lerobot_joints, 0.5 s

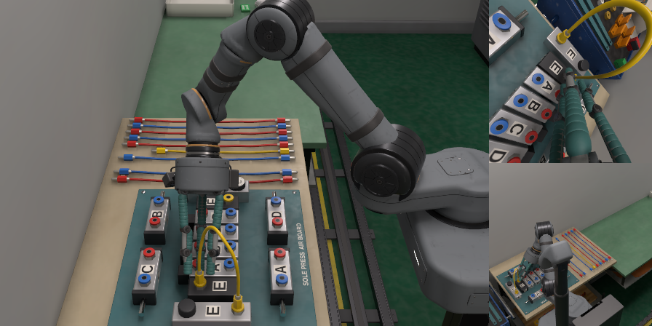R joints -11 36 38 112 25 66 103, 537 62 78, 2 62 -78, -2 78 62, 31. Torso joints 862. Base. Camera 460 806 853, 0 -81 -59, -100 0 1
{"j1.pos": -10.6, "j2.pos": 36.0, "j3.pos": 38.1, "j4.pos": 112.2, "j5.pos": 25.3, "j6.pos": 66.0, "j7.pos": 102.6, "grip.pos": 24, "t1.pos": 862.2, "forward.pos": 0.0, "left.pos": 0.0, "turn_left.pos": 0.0}

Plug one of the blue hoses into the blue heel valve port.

{"j1.pos": -8.0, "j2.pos": 27.9, "j3.pos": 30.4, "j4.pos": 99.9, "j5.pos": 0.2, "j6.pos": 71.4, "j7.pos": 117.0, "grip.pos": 24, "t1.pos": 862.1, "forward.pos": 0.0, "left.pos": -0.1, "turn_left.pos": 0.0}
